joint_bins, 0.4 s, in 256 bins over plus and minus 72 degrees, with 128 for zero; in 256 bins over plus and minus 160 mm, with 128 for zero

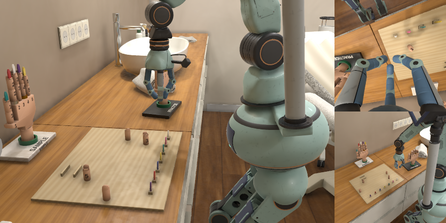R joints -19 1 133 -4 39 -19, 297 104 145, 0 0 -100, 76 65 0, 15, tips 0 -15 146, 13 7 146, -13 8 146. Torso joints 272. Base. Camera 150 1108 482, 12 -93 -36, -99 -12 -1

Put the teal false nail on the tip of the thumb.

114 136 128 124 120 70 27 128 128 128 128 128 128 128 128 128 128 128 128 128
